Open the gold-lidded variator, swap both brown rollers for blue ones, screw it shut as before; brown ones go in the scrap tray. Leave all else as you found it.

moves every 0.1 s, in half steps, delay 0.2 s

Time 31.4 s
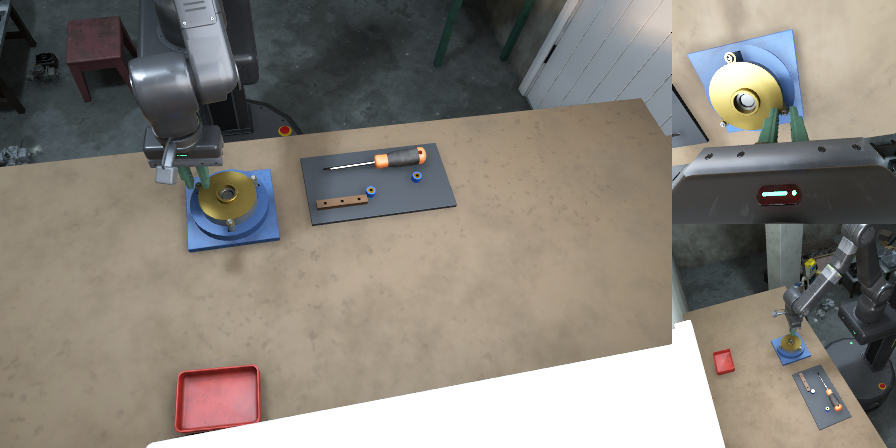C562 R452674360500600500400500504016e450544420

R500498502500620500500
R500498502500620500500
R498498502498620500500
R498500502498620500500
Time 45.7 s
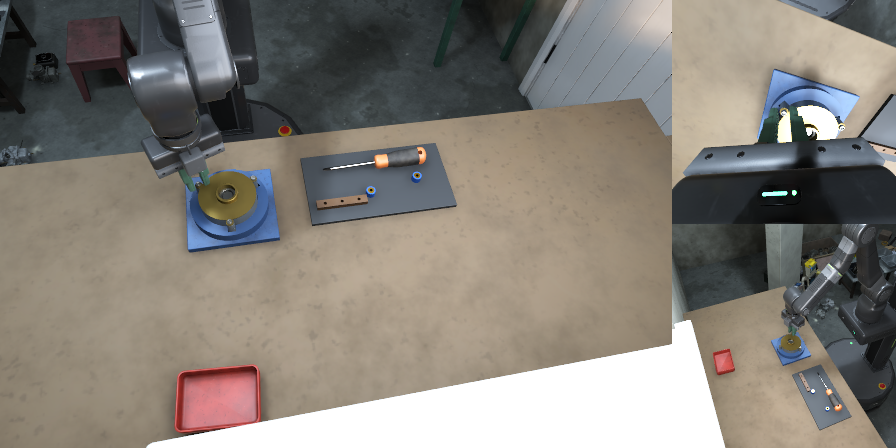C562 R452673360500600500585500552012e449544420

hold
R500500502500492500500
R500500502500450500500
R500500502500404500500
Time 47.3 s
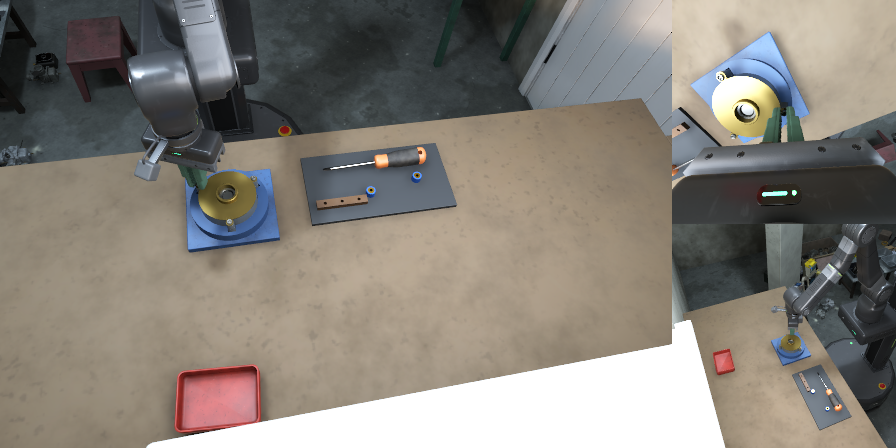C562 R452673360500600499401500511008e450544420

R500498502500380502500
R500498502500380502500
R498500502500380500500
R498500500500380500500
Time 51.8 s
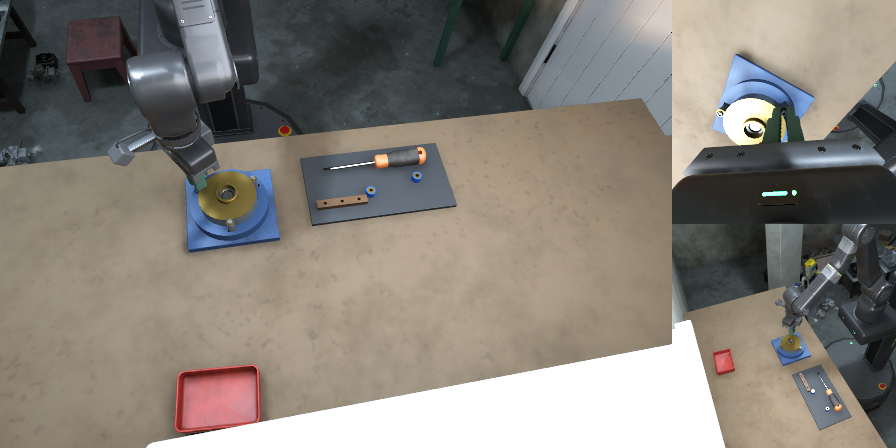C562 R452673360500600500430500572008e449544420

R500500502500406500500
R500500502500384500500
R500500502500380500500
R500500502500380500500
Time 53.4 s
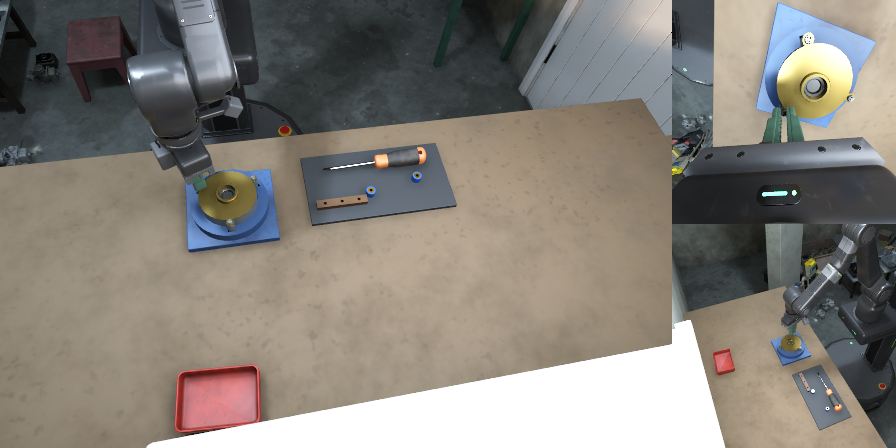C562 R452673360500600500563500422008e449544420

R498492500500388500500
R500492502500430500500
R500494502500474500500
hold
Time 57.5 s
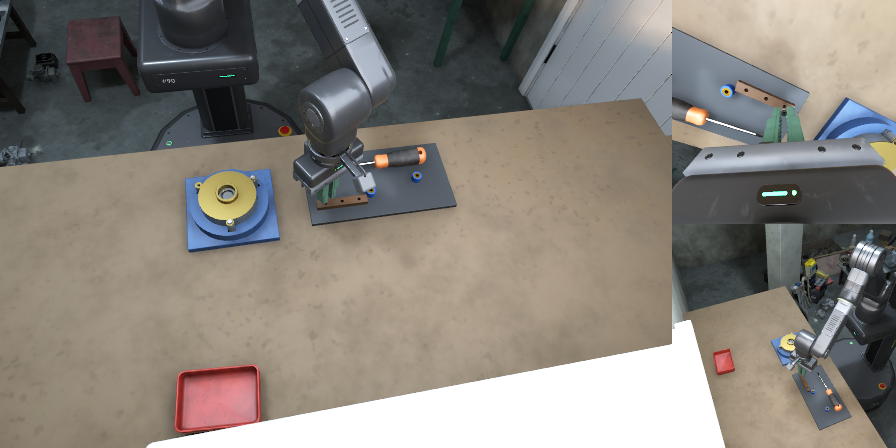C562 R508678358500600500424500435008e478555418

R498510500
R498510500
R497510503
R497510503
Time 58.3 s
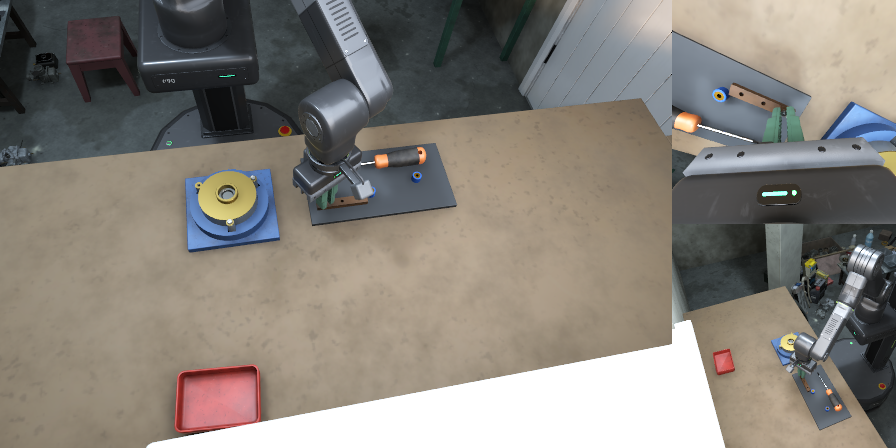C562 R508683358500600500424500435008e480558416

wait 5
R498498500500500500510
R498498500500500500508
hold
hold
hold
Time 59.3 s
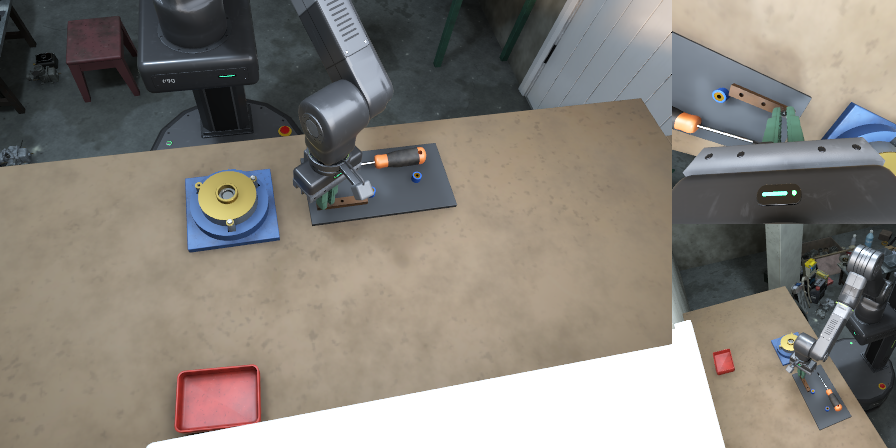C562 R508683358500600500424500435008e480558416

hold
hold
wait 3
R498492502
R496486501500506500500
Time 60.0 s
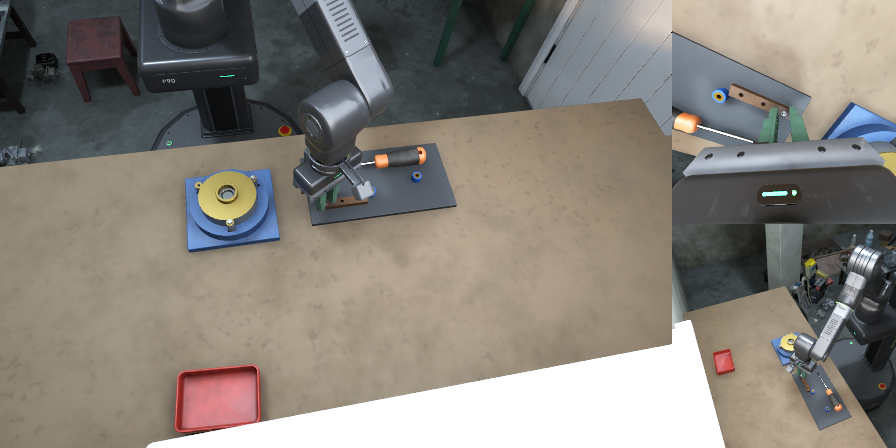C562 R508683358500600500424500435016e480558416

R487474497500540500500
R478466492500576500500
R465464489500598498500
R454470485500608500500
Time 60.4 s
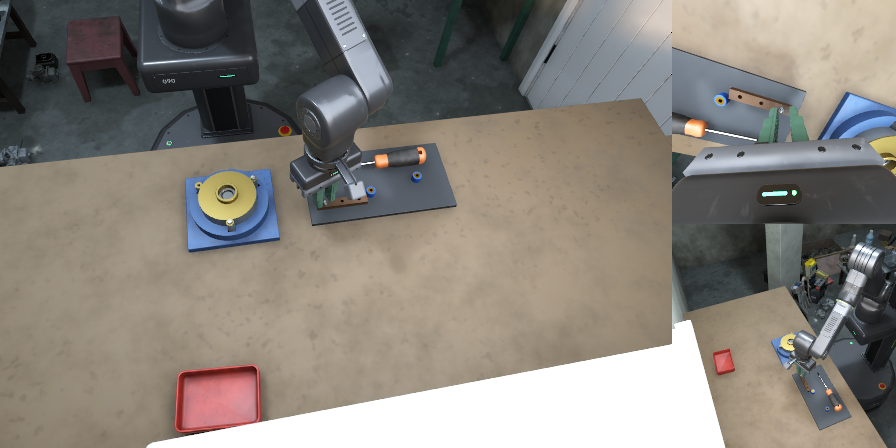C562 R506678357500600500409500459016e477555417

R447474483500612500500
R447478481500614500500
R447480481500614500500
R447482481500612500500
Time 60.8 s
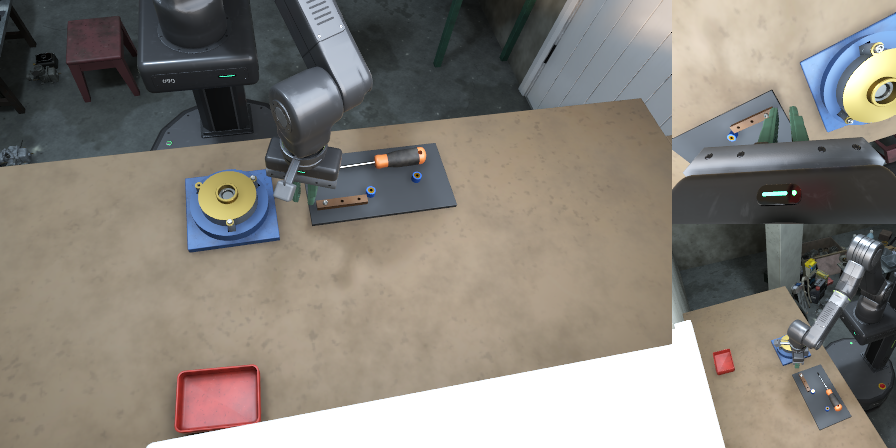C562 R496673353500600500408500539016e471552417

R445484481500612500500
R445486481498612500500
R444488479498612500500
R444490479500614500500
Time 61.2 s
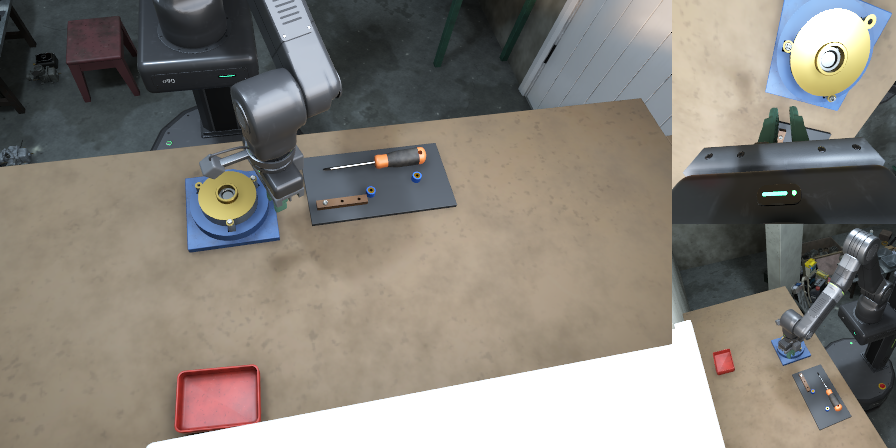C562 R486670349500600500458500591016e466551416

R444494479500614500500
R447498481500610500500
R454504485500596500500
R463508490500578500500
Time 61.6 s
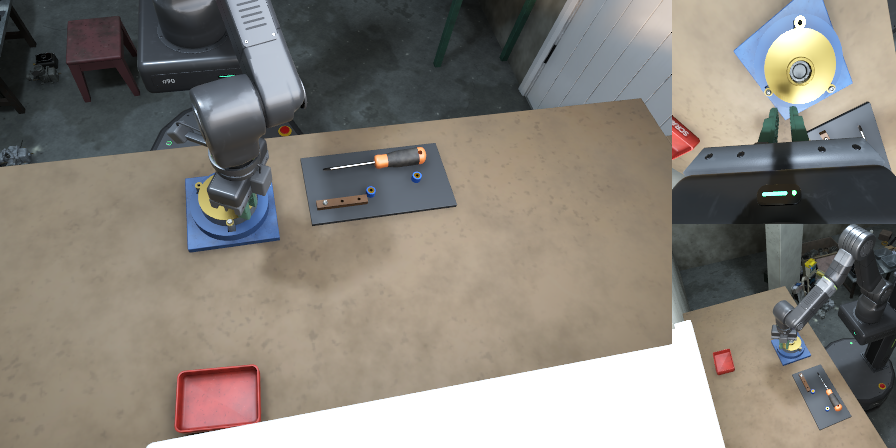C562 R474668344500600500540500592016e460550414

R478510494500554500500
R489508498498532502500
R496504501498516502500
hold
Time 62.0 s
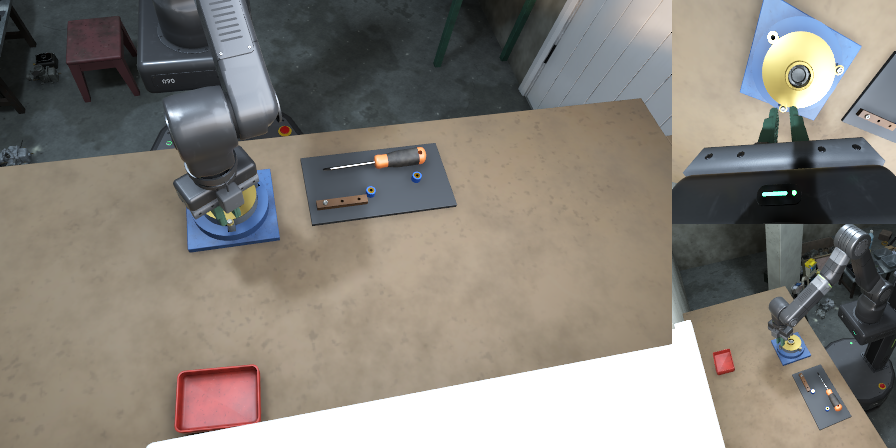C562 R467671342500600500581500559016e457551411

hold
hold
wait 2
R500506500
R502514500
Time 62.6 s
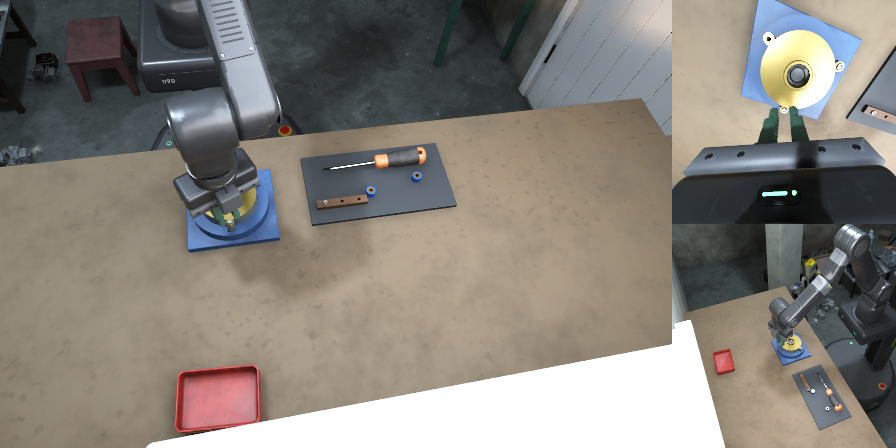C562 R467671342500600500582500557016e457551411

R500514500
R498510502500500500484
R498504502
hold
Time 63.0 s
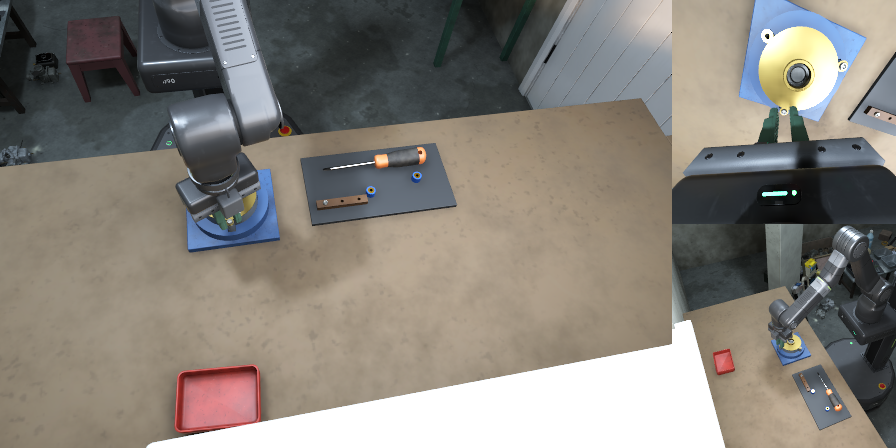C562 R468673342499600500582500557016e458552410

hold
hold
hold
hold
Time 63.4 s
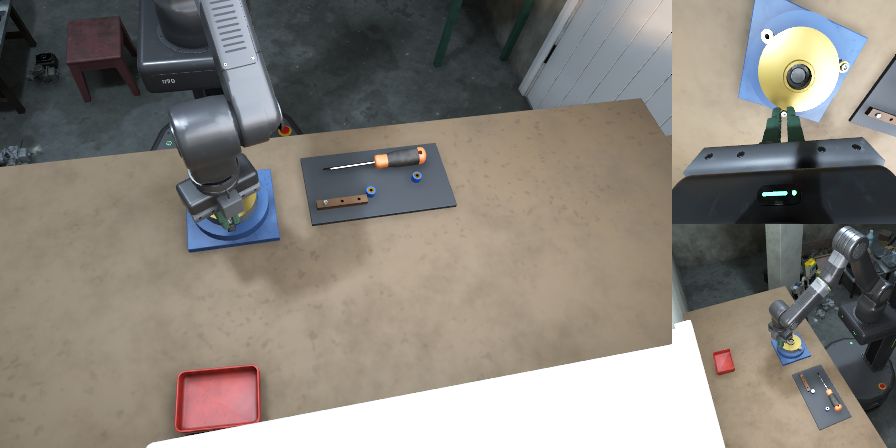C562 R468674342499600500582500557008e458553410

hold
R500498502500450500500
R500498502500400500500
R498498500500380500500
R498498500500380500500
R498498500500380500500
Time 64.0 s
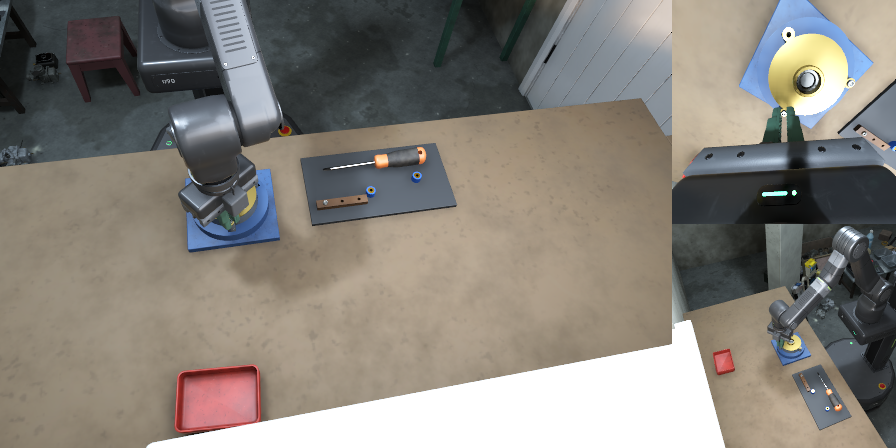C562 R468674342499600500557500582008e458553410

R500498502500378500500
R500498502500378500500
R498498502502380500500
R498498502502380500500
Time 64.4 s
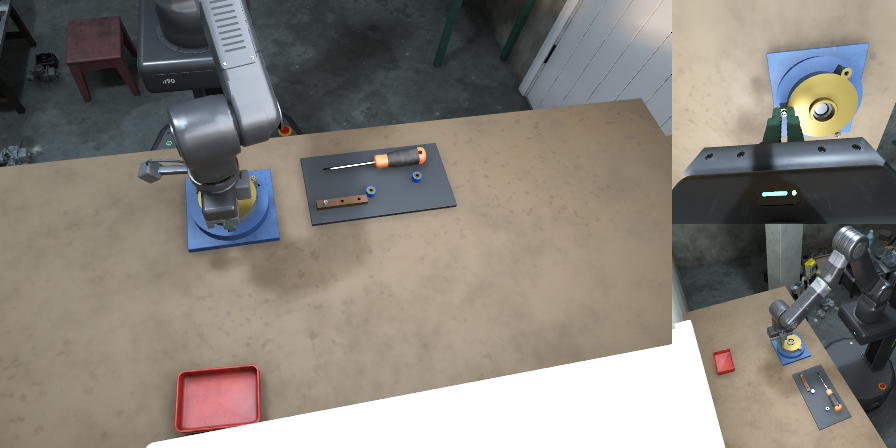C562 R468674342500600500460500592008e458553410

R498498502500380500500
R498498502500380500500
R498498502500378500500
R498498502500378500500
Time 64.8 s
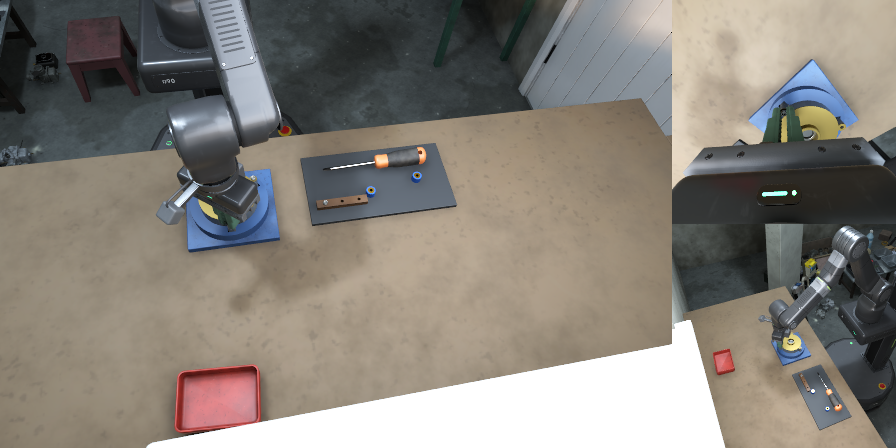C562 R468674342500600500407500537008e458553410

R498498502500380500500
R500498502500380500500
R500498502500380500500
R498498502500378500500
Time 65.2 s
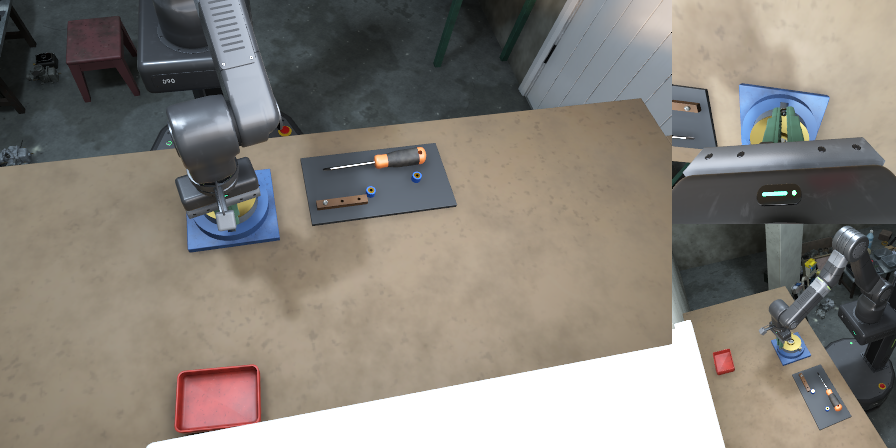C562 R468674342500600500413500450008e458553410

R498498500500378500500
R498498500500380500500
R498498502498380500500
R500498502498380500500
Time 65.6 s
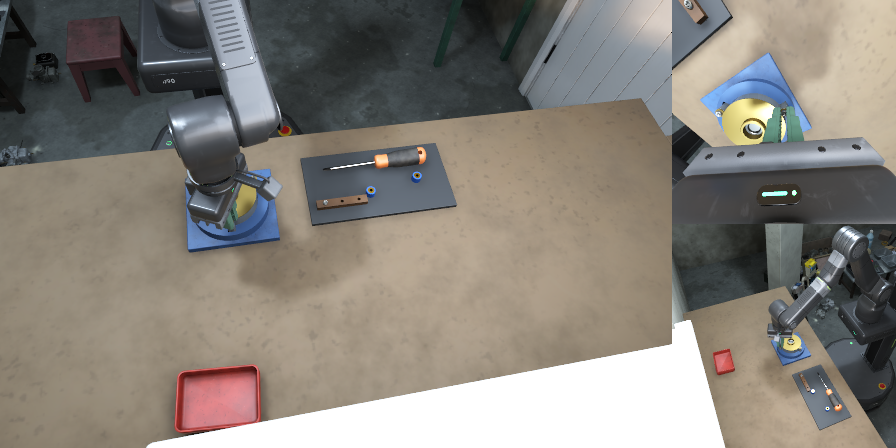C562 R468674342500600501496501400008e458553409

R500498502500380500500
R500498502500378500500
R498498500500378500500
R498498500500380500500
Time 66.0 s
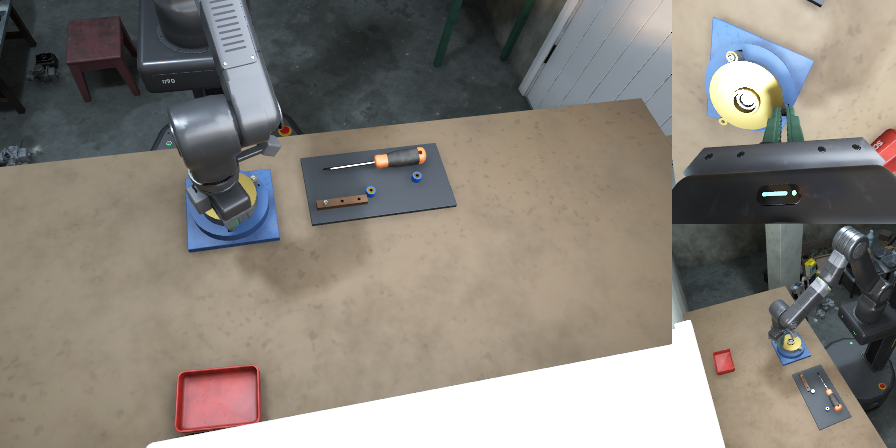C562 R468674342500600500568500426008e458553410

R498498502500388500510
R498498502500428500508
hold
hold
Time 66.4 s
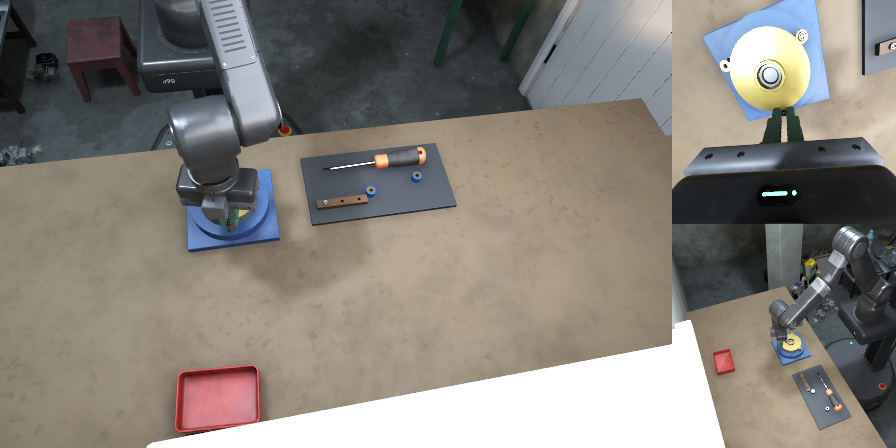C562 R468674342500600500599500512008e458553410

hold
hold
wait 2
R500500500500550500500
R500500500500600500500
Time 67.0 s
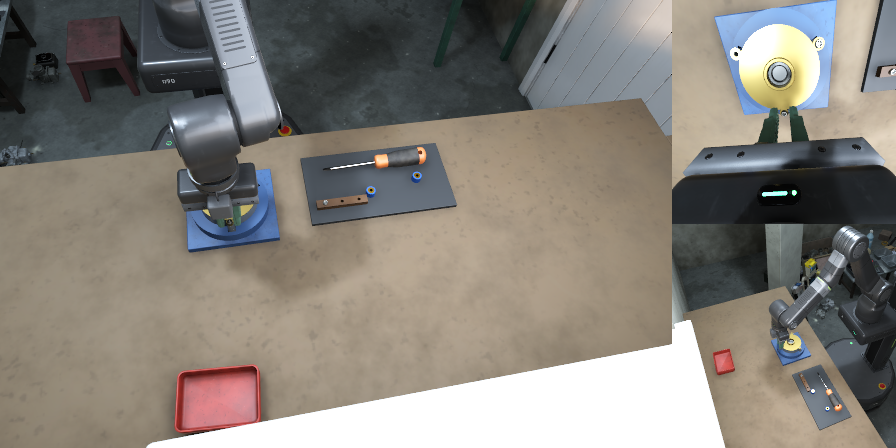C562 R468673342500600500599500516016e458553410

R500498502500618500500
R498498502498620500500
R498498502498620500500
R498498502500620500500
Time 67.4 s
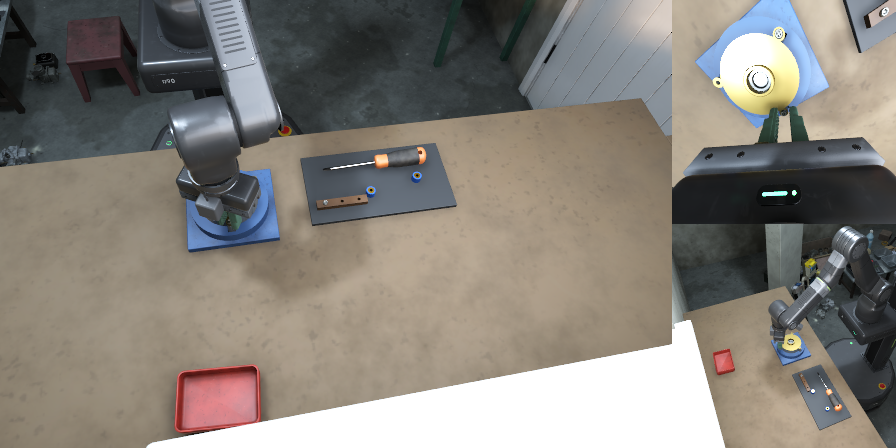C562 R468674342500600500591500460016e458553409

R500498500500622498500
R500500500500622500500
R498498502500620500500
R498498502500620500500
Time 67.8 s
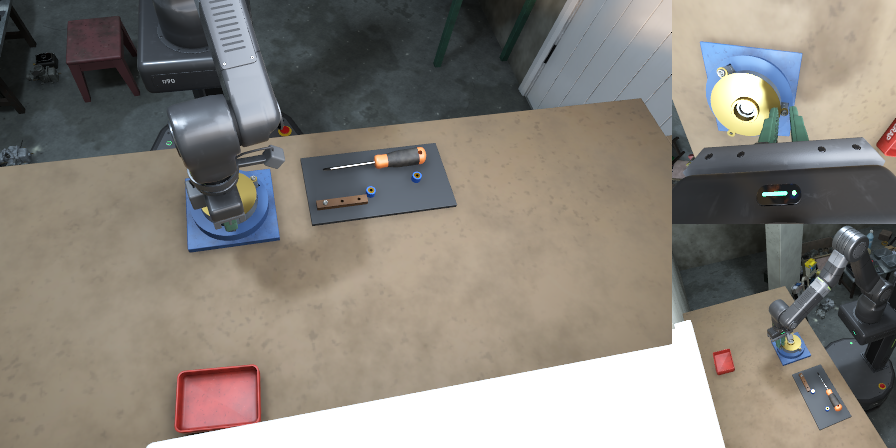C562 R468674341500600500514500401016e458553410

R498498502500620500500
R500500502500620500500
R500500500500622500500
R500498500500622500500
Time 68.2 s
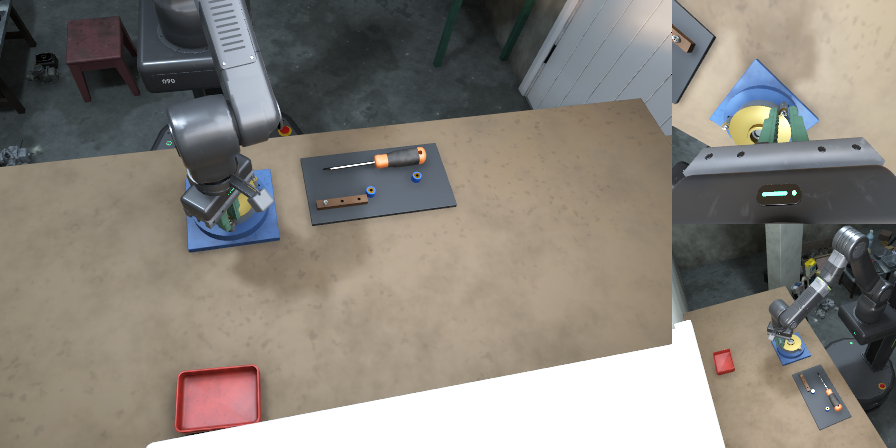C562 R468674342500600500440500420016e458553410

R498498502500620500500
R498498502500620500500
R498498502500620500500
R500498502500620500500
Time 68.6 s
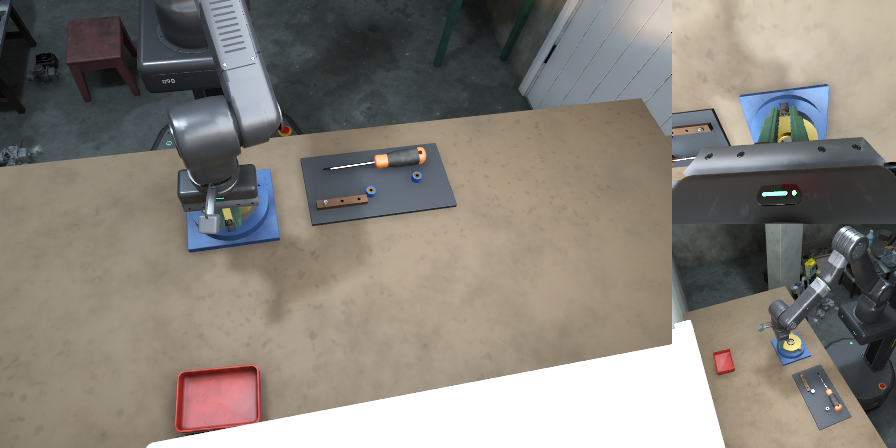C562 R468674341500600500400500497016e458553410

R500498502498622500500
R498498500498622500500
R498500500500620498500
R500500502500620498500
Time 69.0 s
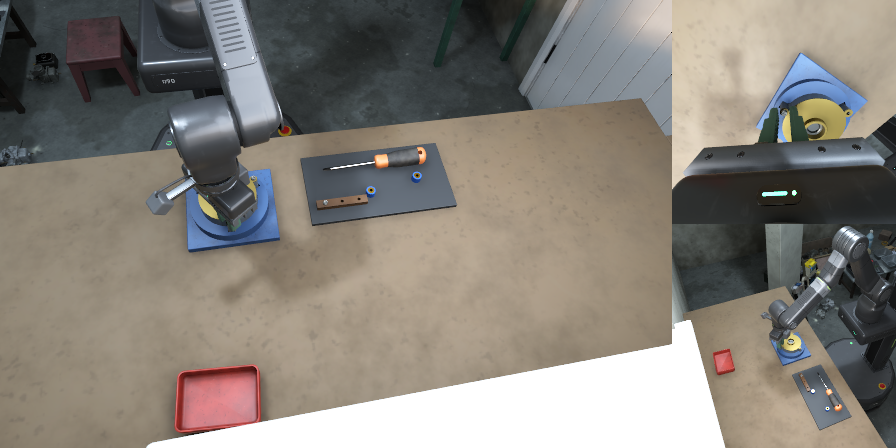C562 R468674342500600500436500576016e458553410

R500498502500620500500
R498498502500620500500
R498498500500622500500
R498498500500614500485
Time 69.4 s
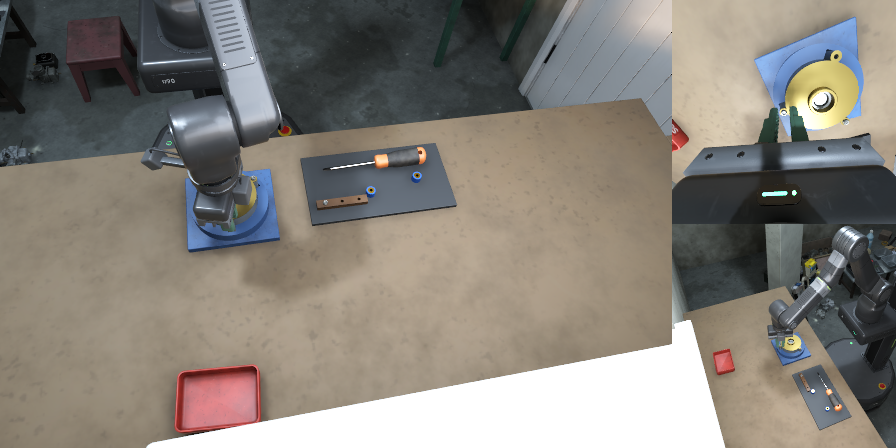C562 R468674342500600500519500598016e458553410

R500498502500570500500
R500500502500526500500
hold
hold
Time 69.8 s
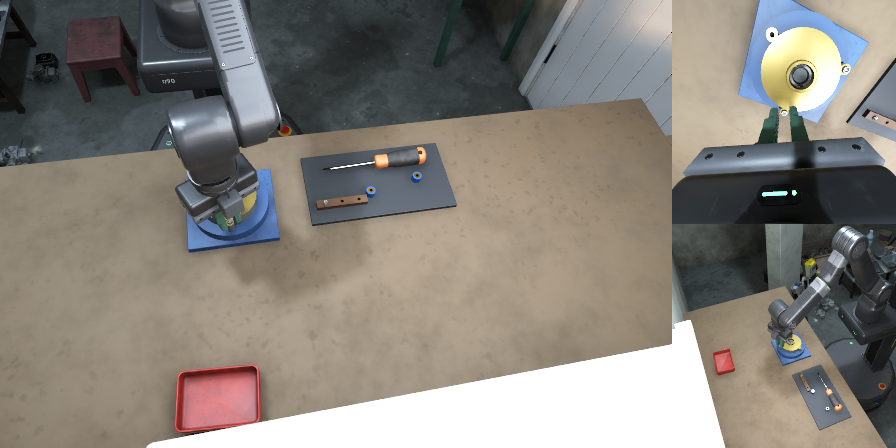C562 R468674341500600500581500559016e458553409

R498498502
R498498502498490500500
R498498502500450500500
R498498502500406500500
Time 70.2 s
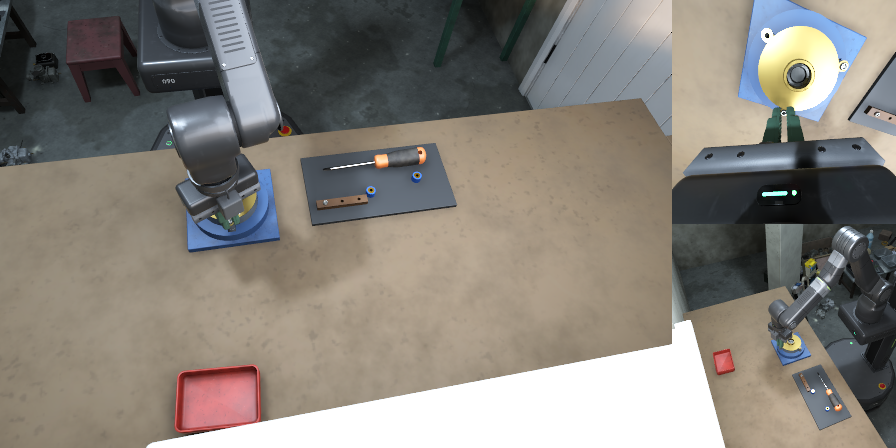C562 R468674341500600500582500557008e458553409

R498498502500384500500
R498498502500380500500
R498498502500380500500
R498498500500378500500
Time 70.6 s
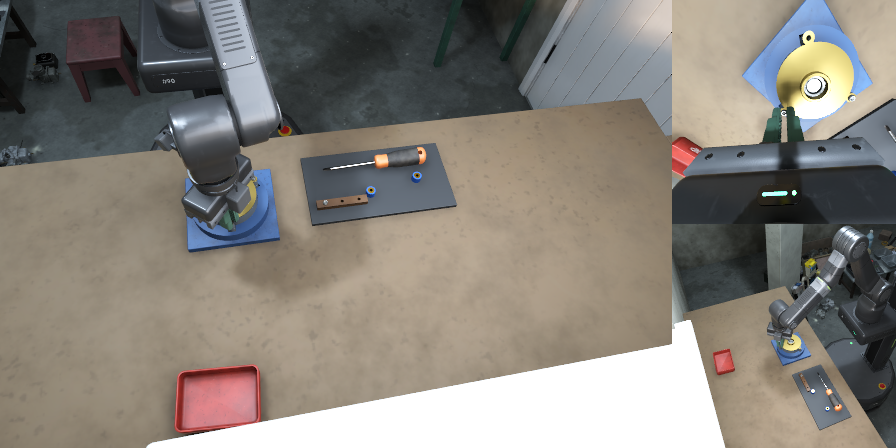C562 R468674342500600500537500593008e458553410

R500498500500378500500
R500498500500380500500
R500498500500380500500
R500498500500380500500
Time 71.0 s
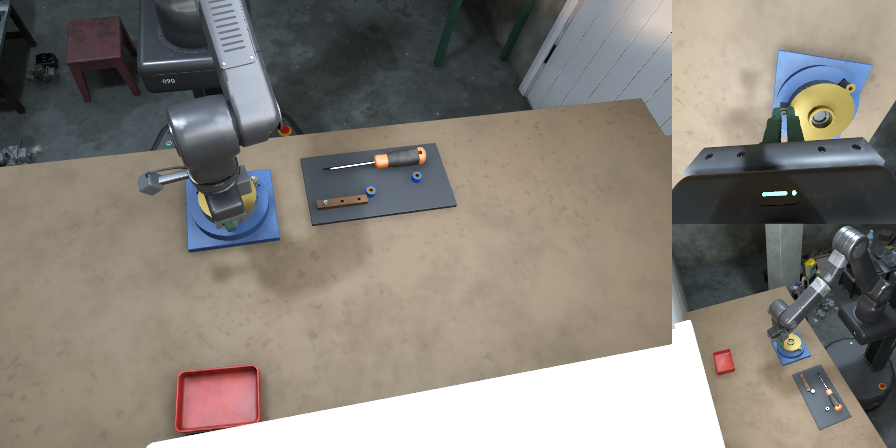C562 R468674342500600500450500587008e458553410

R500498500500380500500
R500498500500378500500
R500498500498378500500
R500498500498380498500
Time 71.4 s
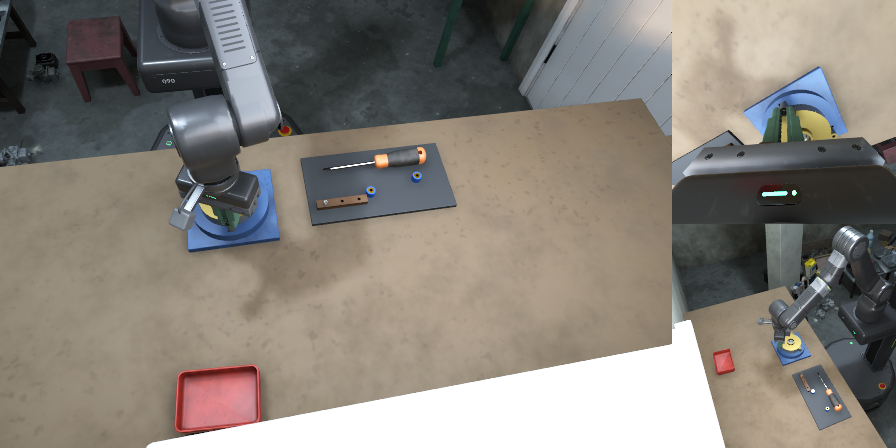C562 R468673342500600501400500505008e458553410

R500498500500380500500
R500498500500380500500
R500498500500378500500
R500498500500378498500
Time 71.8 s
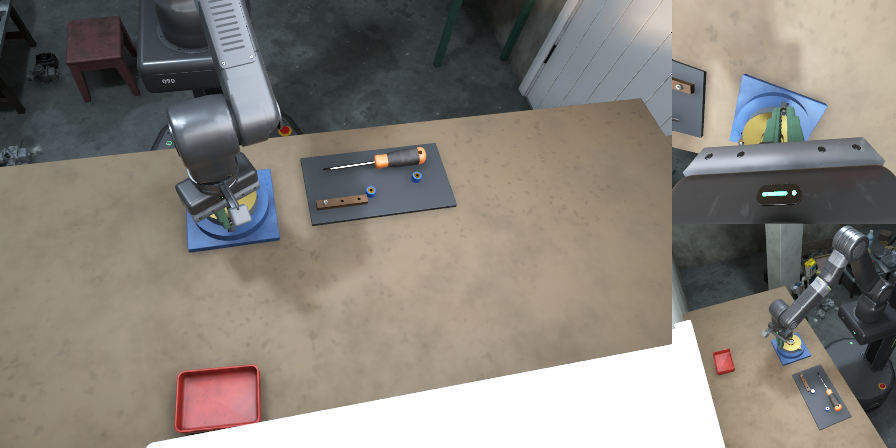C562 R468673342500600500426500433008e458553410

R500498500500380500500
R500498500498380500500
R500498502500380500500
R500498502500378498500
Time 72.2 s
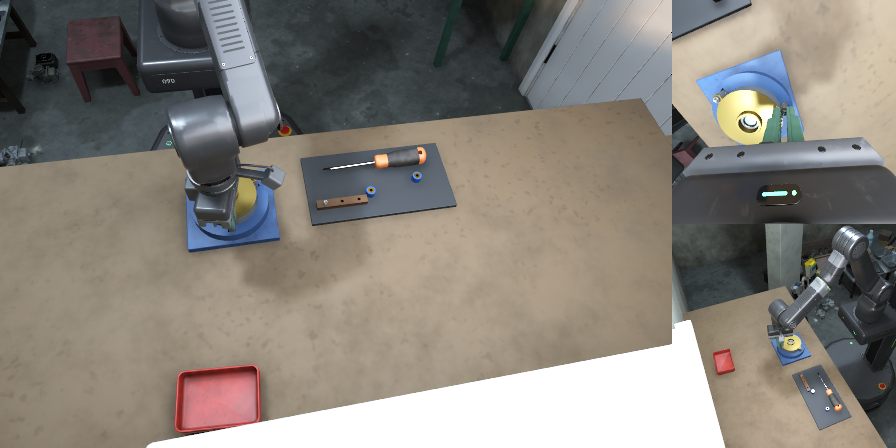C562 R468673342500600501507501400008e458553409

R500498502500378498500
R500498502500380500500
R500498502500380500500
R498498502500388500510
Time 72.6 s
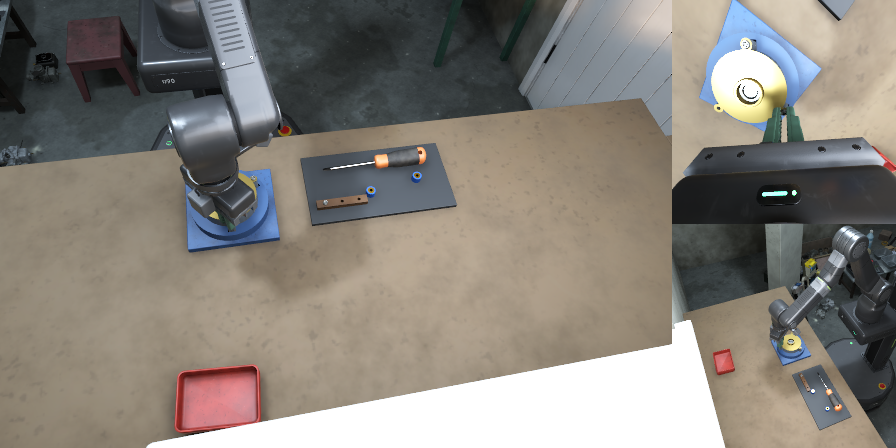C562 R468673341500600500583500444008e458553410

R498500502500430500508
R498500502500474500500
hold
hold
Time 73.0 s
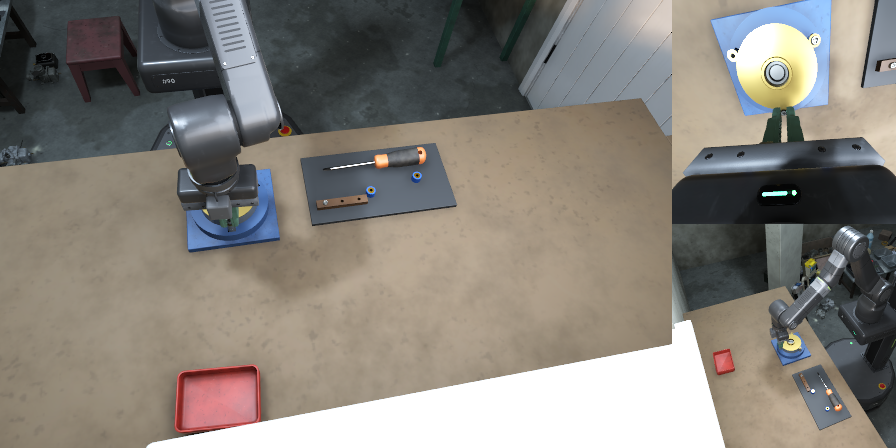C562 R468673342500600500599500516017e458553410

hold
hold
hold
R500498502500550500500
R500498502500600500500
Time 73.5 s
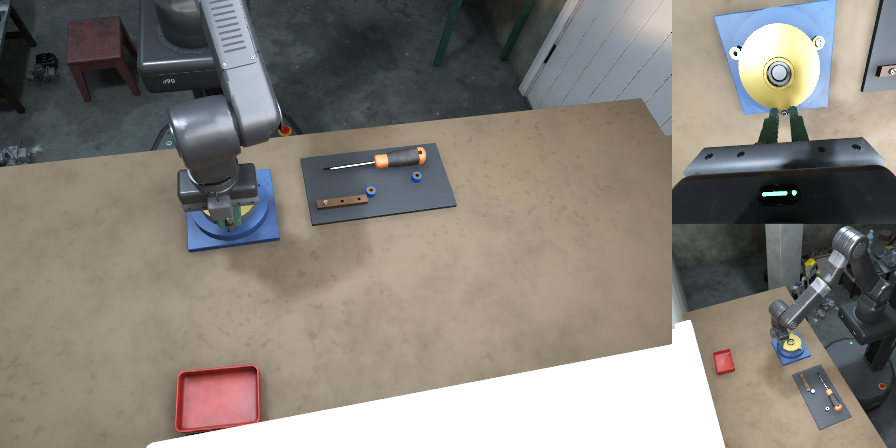C562 R468674342500600500599500516016e458553410

R498498500500618500500
R498498500500620500500
R498498502500620500500
R500498502498620500500
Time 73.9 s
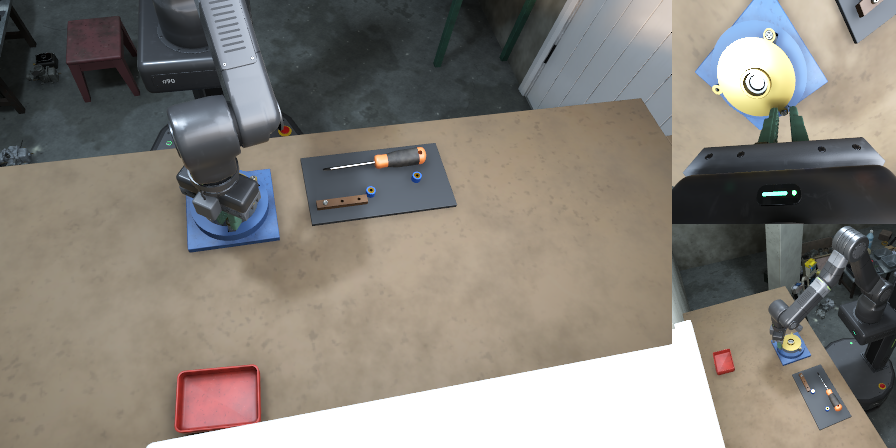C562 R468673341500600500586500450016e458553410

R500498502498622500500
R498498502500622500500
R498500502500620500500
R498500500500620500500
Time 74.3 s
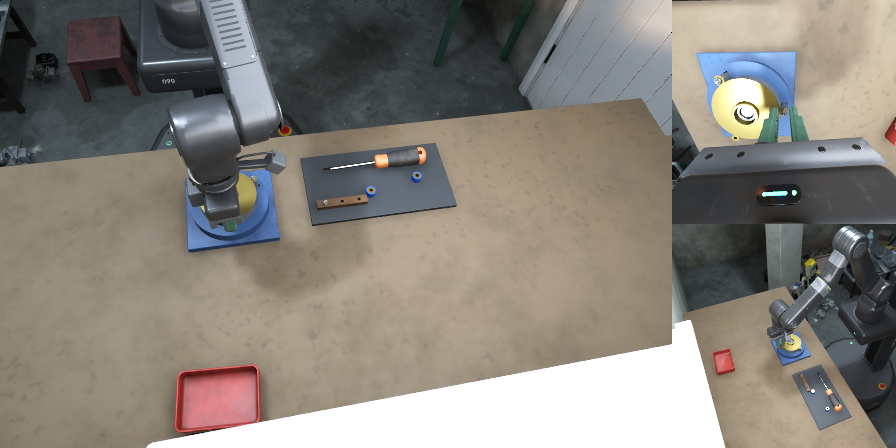C562 R468673342500600500514500401016e458553410

R500498500500620500500
R500498502500620500500
R500498502500622500500
R498498502500622500500
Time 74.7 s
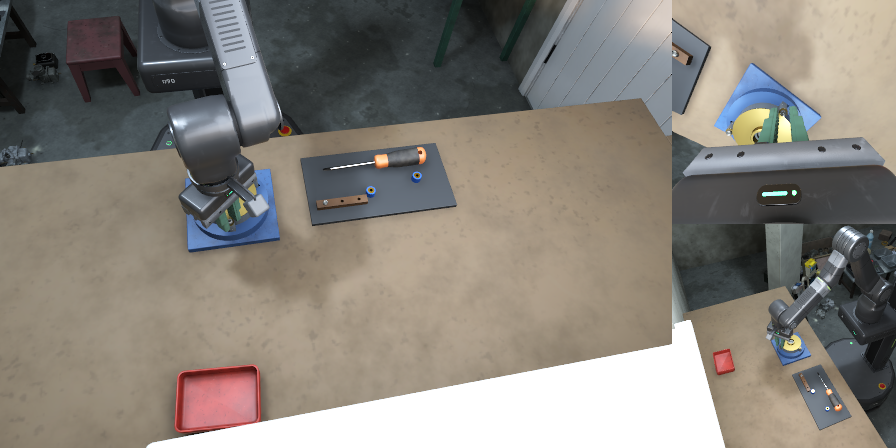C562 R468673341500600500432500427016e458553410

R498498502500620498500
R498500502500620500500
R498500500500620500500
R500500500500620500500
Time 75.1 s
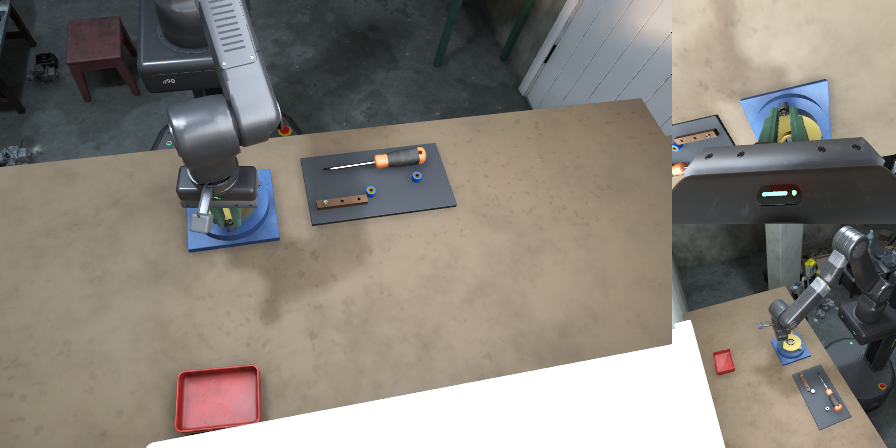C562 R468673342500600500400500508016e458553410

R498498502498622500500
R498498502498622500500
R500498502500620500500
R500498502500620498500
